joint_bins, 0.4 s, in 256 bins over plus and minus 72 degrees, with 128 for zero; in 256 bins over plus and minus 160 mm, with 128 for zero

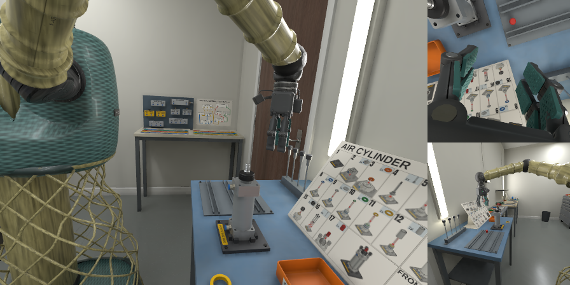R joints 127 50 48 101 110 74 -106, 751 -335 255, 1 0 -100, 57 82 0, 68. Torso joints 712. Base. Camera 471 -862 376, 16 96 -22, 99 -15 6

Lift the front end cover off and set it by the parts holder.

136 147 126 146 120 135 91 172 128 128 128 128
